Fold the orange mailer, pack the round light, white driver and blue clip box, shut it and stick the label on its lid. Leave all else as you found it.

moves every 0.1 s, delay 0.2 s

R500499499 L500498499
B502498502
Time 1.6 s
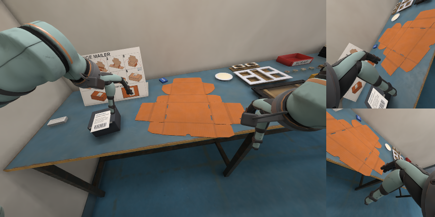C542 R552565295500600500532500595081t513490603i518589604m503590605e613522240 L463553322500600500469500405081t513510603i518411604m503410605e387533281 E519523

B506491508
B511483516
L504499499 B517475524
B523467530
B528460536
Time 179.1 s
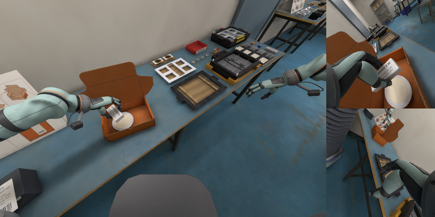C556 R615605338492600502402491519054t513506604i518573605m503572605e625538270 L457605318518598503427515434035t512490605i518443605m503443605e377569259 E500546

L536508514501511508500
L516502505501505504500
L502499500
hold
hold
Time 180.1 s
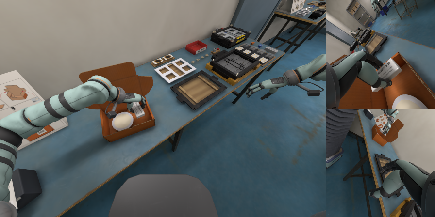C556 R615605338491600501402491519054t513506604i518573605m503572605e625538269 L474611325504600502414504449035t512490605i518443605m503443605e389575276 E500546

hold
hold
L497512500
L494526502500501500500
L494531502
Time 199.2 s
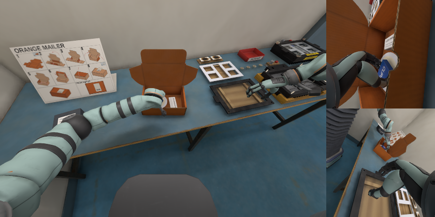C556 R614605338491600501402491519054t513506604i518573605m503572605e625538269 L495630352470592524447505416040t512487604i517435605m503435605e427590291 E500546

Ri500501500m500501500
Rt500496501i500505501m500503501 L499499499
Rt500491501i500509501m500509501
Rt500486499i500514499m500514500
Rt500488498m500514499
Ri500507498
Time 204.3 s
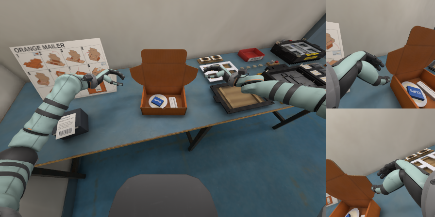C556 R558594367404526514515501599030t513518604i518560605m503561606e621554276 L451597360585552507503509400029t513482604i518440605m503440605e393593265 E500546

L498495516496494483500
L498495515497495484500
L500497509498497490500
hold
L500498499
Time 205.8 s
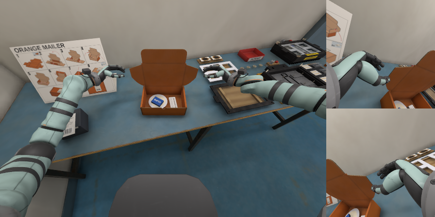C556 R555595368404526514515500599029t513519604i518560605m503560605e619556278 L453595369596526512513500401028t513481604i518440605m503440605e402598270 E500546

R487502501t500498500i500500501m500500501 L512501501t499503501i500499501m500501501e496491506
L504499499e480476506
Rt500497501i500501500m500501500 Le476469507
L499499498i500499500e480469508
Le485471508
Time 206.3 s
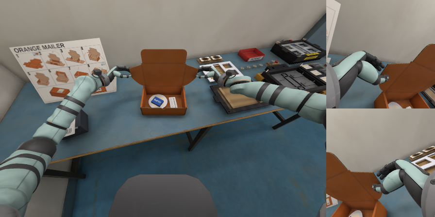C556 R548596370405526515515500599025t513521604i518558606m503558606e617560279 L460596370596526512513500401024t512478604i517442606m503442605e397590272 E500546

L499499499e490475508
Le493478508
Rt500502500i500498500m500499500 Lt500498500i500503500m500503500e496481507
R495499499t500506500i500495500m500495500 L504499499t500494500i500506500m500506500
R490501500 L509500500i500506500
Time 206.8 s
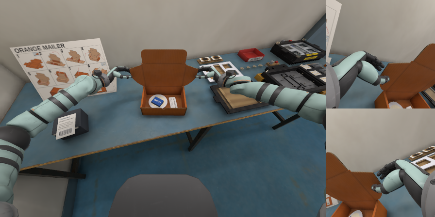C556 R548597370405526515515500599027t513520605i518559605m503559605e617560279 L460597370596526512513500401025t512480605i517442606m503442606e390576276 E500546

R492501500t500505500i500495500m500495500 L509500500t500495500i500506500m500506500
R497499499t500505500i500495500m500495500 Lt500495500i500506500m500506500
Rt500504500i500495500m500495500 Lt500495500i500506500m500506500
Rt500505500i500495500m500495500 Lt500495500i500507500m500506500
Rt500505500i500495500m500495500 Lt500495500i500507500m500506500
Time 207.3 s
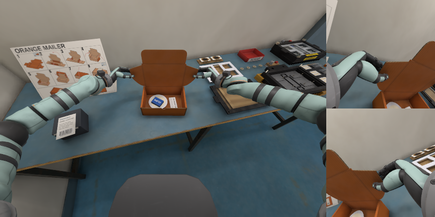C556 R545598370405526515515500599013t513527605i518552605m503552605e616562280 L463598371596526512513500401009t512472605i517450606m503450606e391576277 E500546

Rt500505500i500495500m500495500 L500499499500499500500t500495500m500506499
R497499495500506500500t500505500i500494500m500495500 L501499495500493500500t500495500m500502499
R495500490500513500500t500505500i500495500m500495500 L502499490500486500500t501488496i499509497m501504498
R496499485500517500500t501510496i499493497m500497498 L503498486500483499500t503475487i498516492m501508495
R499499485500519500500t503523489i498485492m501492495 L503498485500482499500t505465477i498524486m501513492
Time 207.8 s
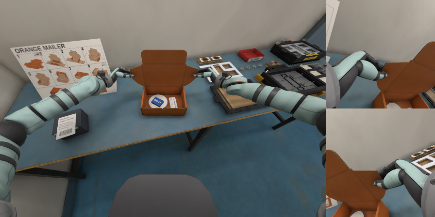C556 R544598369406526521522500598001t513532605i518545606m503546606e617572274 L463598370595526520520500402000t513469606i518457606m503456606e389571276 E500546

R499499487500520501500t505533479i498478486m501488492 L504499486500481500500t506466478
R498499488501520501500t505533479m501487492 L503500487500480500500t506466479i497524486m501514492
R496499488501520501500t505532480 L504500487500481501500t506467480
R495499488501520500500t506530481e452541482 L506499488500481501500
R493501487500520500500m503485491e450534484 L508500487500481500500
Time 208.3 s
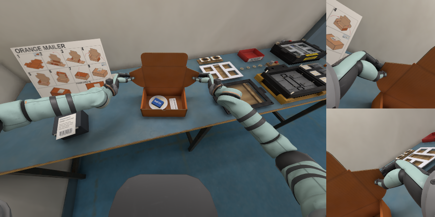C556 R543598363419526552554500584000t512536603i518544605m502547606e600607258 L464598364582525551553500415000t512466604i518458605m503456606e388562279 E500546

R490502486500520501500e446529484 L510501486500481500500
R487502485500520501500e444523485 L513501486500480500500
R484502486500519500500e452514490 L516501486499481500500
R481502487499519500500e459507496 L519502487499481500500
R478502488498518499500e456504498 L522503489499481501500
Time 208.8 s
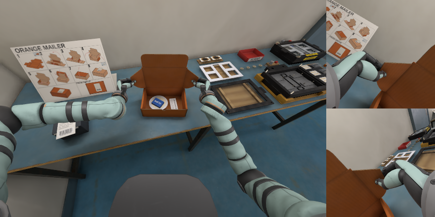C556 R540598357444526579581500558000t512537603i518545605m505547606e574621250 L467598358558526577580500440000t511466604i518458605m502455606e398569287 E500546

R477505489497516499500e455502497 L523505489497484502500
R478507489496513499500e463500498 L521507489495486502500
R483511488495508498500m500488493e482500498 L515511489495491502500
R489515488495502498500e498502495 L510515488495497502500
R493520488497498499500e507504489 L506519489497502501500
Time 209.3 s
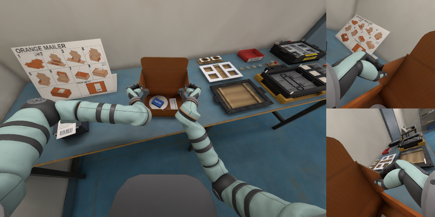C556 R532601351471531591595500530000t514535604i518545605m505545605e556622248 L476601351531531590594500467000t513467604i518458605m502457605e416573297 E500546

R494523489499495500500e513504486 L504521490499504500500
R495523492501494501500e515503487 L503521492501504499500
R496523495502495502500e515503490 L502521494502504498500
R497517497501496502500t502530482 L503515497
R497508500 L503506500500503500500
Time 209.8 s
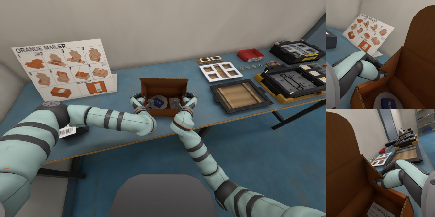C556 R531611345470531590595499532000t515535603i518546605m501544604e562624241 L477612346532532589594500466000t514467604i518456606m502457605e417579295 E500546

hold
Rt501530482i498476486
Rt500528485i498478488
Rt500513495i499490496m502495498 L503501500500502499500
Rt501500500i500501500m500501500 L503502499
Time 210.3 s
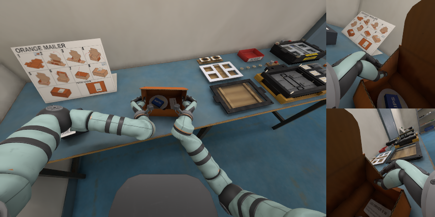C556 R531614344469530590595499533000t515535603i518546605m501545604e563624240 L477615345534530589594501465000t514467604i518456606m502457605e417580294 E500546

Rt501499500i500501500 L502504499501502499500
Rt500499500i500501500m499502500 L502504498501503499500
Rt500498500i500501500m499502500 L502504498
Rt500497500i500503500m499504500
Rt499493500i500506499m501507500
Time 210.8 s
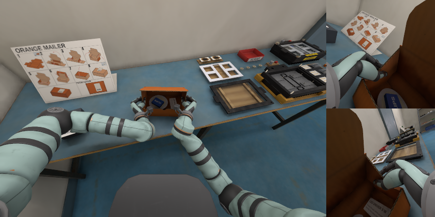C556 R530615344468531590594500534003t515533604i518549606m500547605e563624240 L477615344535526590593501464000t514467604i518456606m503457605e416582293 E500546

Rt498498500i500502499m502502500
R500498490500499499500t498494500i499506499m502506500
R503496475t498490500i499511499m502510500
R507494468500498499500i499511500m502511500
R510492468500498498500t499497501i500502501m501503501e517501475
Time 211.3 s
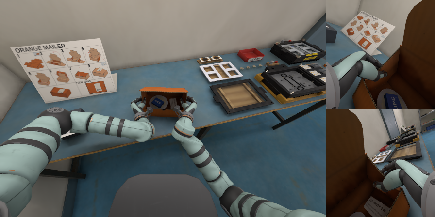C556 R531614339467531589594499535018t513525604i517557604m502555605e564625235 L477615344535526590593501464000t514467604i518457606m503457605e416582293 E500546

R517487475499497495500t500495500i500501501m501503500
R526480485498496491500t500491500i501505500m500507500
R524472496497493488500t500487500i500510500m500511500
R518465505496491487500e523495521
R510460511496490487500i500505500m500505500e517494534
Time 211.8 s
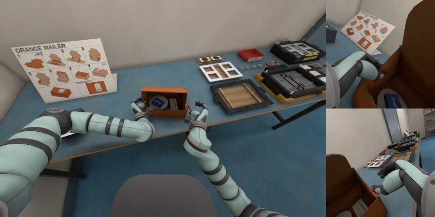C556 R541605328464539585590489543041t513513604i518567605m503567605e575624228 L477615344535526590593501463000t514467604i518457606m503457605e416582293 E500546

R505457514496490486500e509493541
R500460514497489487500e504491543
R497463512497488487500e502489542
R492470510496488488500e501488537
R487477507497487489500e500487532
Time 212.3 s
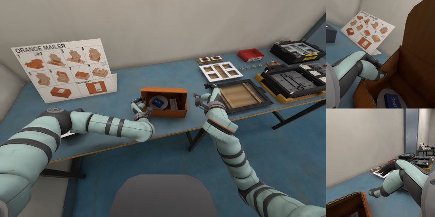C556 R543585334460554574573471561052t513507605i518572605m503572605e581620249 L477615344535526590593501463000t514467604i518457606m503457605e416582293 E500546

R485482506497487489500e501488528
R483484506497486489500e499487528
R482485506496486490500e498486528
R482485505496487490500
R477489506497486490500
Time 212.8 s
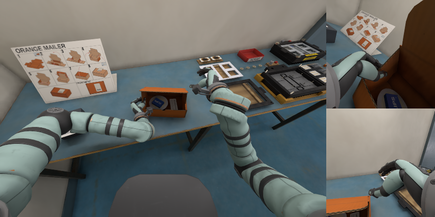C556 R534575338456568558548463579052t513507605i518572605m503572605e580613266 L477616344535526590593501463000t514467604i518457606m503457605e416582293 E500546

R470495507497486490500
R462501508498486490500
R456506509498486491500e489486520
R453509509498487492500e488485519
R453510509498487492500e485485519
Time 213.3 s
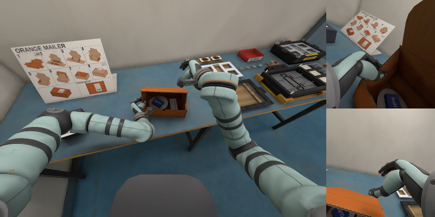C556 R516575341457580543518461590052t513507605i518572605m503572605e574605278 L477615344535526590593501463000t514467604i518457606m503457605e416582293 E500546

R467507506498490494500
R487502502
hold
R501499499
hold
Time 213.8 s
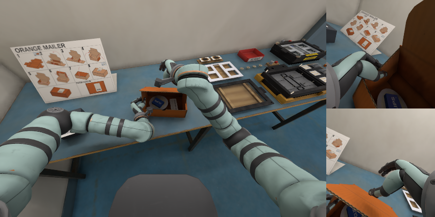C556 R502578344459584535502463593052t513507605i518572605m503572605e569600284 L477615344535526590593501463000t514467604i518457606m503457605e416582293 E500546

hold
hold
R501500501
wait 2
R500506491500502500500
R500513483501503500500
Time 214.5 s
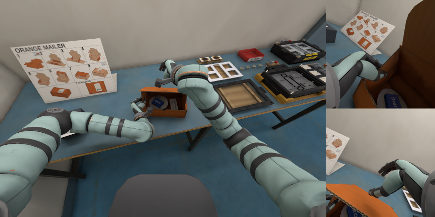C556 R502578344459584535502463593052t513507605i518572605m503572605e570600284 L477615344535526590593501463000t514467604i518457606m503457605e416582293 E500546

R500514484503502500500
R500512488505501500500
R500512489506500500500
R499513490507500500500
R499514494507500499500t499494500
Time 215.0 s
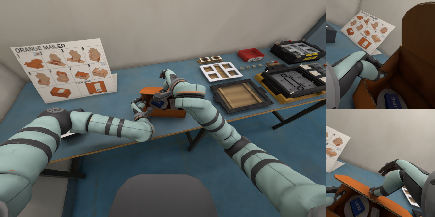C556 R502585337460581542505456590048t514512604i518572605m503572605e572607277 L477615344535526590593501463000t513467604i518457606m503457605e416582293 E500546

R500515497506500499500t498492500
R500516499507500500500t498490500
R499517500507500500500t497491500i500499500m500499500e516501493
R499515502506500500500t497490500e513499496
R500513505505500499500e510500496
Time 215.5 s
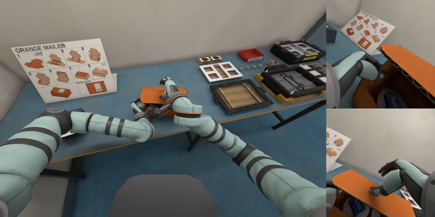C556 R502592335461575553505445583047t514512604i518572605m503572605e579609272 L477616344535526590593501463000t513467604i518457606m503457605e416582293 E500546

R500513506505500499500t497490500
R501513506504499500500t498498500i500497500m500497500
R501512507503499500500t499506500m500498500
R501509509503500500500t500520498i500489499m500495499
R501508510503500499500t502532493i500482497m500491498
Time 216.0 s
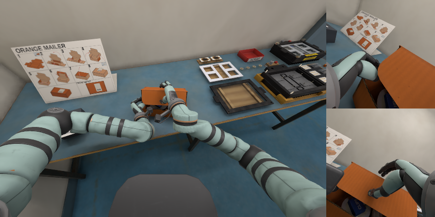C556 R502598338460571558504438579050t513506604i518569605m503569605e583609270 L477616344535526590593501463000t513467604i518457606m503457605e416582293 E500546

R501507510503500499500t502535491i500481496m500489498
R501505511t501522495i500489498m500493499
R501504511t499507499i499492499m500495500
R501504512t498494502i499499501m500500501
R501503513499501500500t497490503i499502501m500502501
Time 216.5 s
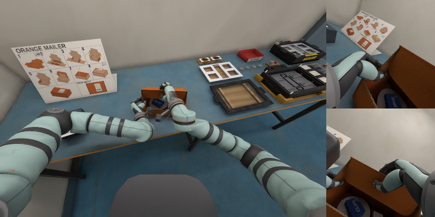C556 R502601342461569561504435576015t515531601i518557604m504559604e584608271 L477616345535526590593501463000t514467604i518457606m503457605e416582293 E500546

R501501515496501500500t497490502i500504501m500503501e499493511
R501497514493500501500t498493501i500505501
R501498507491500501500t498492501i500507501m500504501
R501499500490500500500t498494500
R500500495489500500500m500503500
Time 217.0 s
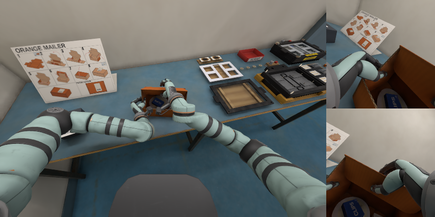C556 R502601347460574554505443582035t514514605i517562605m503562605e583606275 L477615344535526590593501463000t514467604i518457606m503457605e416582293 E500546

R500500494489500500500 Lt504473486i498520490m501510495
R501500496489500500500t498502500 L502502499t501490496i499507497m500503498
R501500497488500501500t498503500 Lt500501500i500499500m500499500
R500500497488500501500t498504500e494496506 L502502499t500501500i500499500
R500500498489500500500t498505500 L501500499t500501500i500498500m500498500
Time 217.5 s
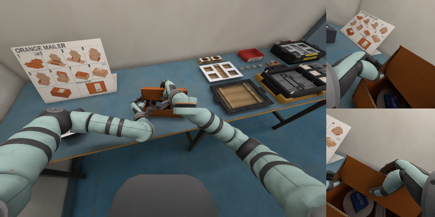C556 R502602344459584537505462592043t513509605i517565606m503565605e580605276 L477615344535527590593501463000t514468604i518456606m502457605e416582293 E500546

R500500498493500500500 L501499499t500501500i500498500m500497500
Rt499506500 L501498497t500505500i500493499m500492500
Rt500506499m500496500 L499497486t499507500i500491499m500489500
Rt500507499 L496496476t499504500i500492498m501490500
Rm499495500 L491494475500502500500t499501500i500497500m501495500
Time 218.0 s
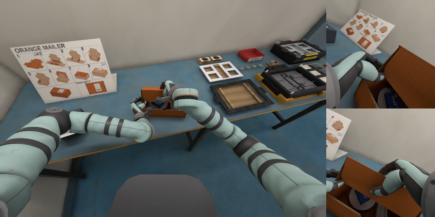C556 R502602342459587528505471596043t512511605i517565606m504568605e578604277 L477615341536528589593500462011t514473604i518449605m503450605e415582292 E500546

Rt500507499 L486492481500505500500i500501500m500501500
Rm499494500 L480489489499509501500i500502501e468481491
Rt500507500m500493500 L475487495497513502500e459469488
L472486498497515502500m500501500
Rt501507500m500492499 L473487499497515502500
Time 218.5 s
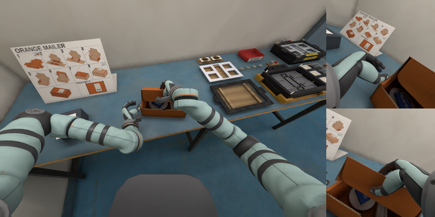C556 R502602342459587528505471596042t512513604i517566606m503568606e578604277 L468611332547531582587500450015t513474604i518447605m503447605e401574287 E500546

L484491499498509501500
Rt501507499m500491499 L495496499499503500500
Rm500491498
Rm500490498
hold
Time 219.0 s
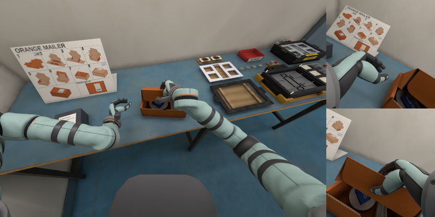C556 R502602342459587528505471596040t512514605i517565606m504567606e579604277 L461607332558534574579500438014t513474604i518447606m503447605e389564280 E500546

Rt501506499
L501499499
Rm500490498 L502499499
hold
Rt502506499
hold
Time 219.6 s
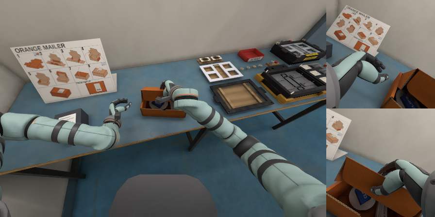C556 R502602342459587528505471596039t512514604i517565606m504566606e579604277 L461607332558534574579500438014t513474604i518447606m503447605e389564280 E500546

Rm499490498
R500503497502501499500
R500508494507502497500
R501512492511502495500
R501514491513503494500m500490498
R501515492513503494500t501506500m500490497 L501499500
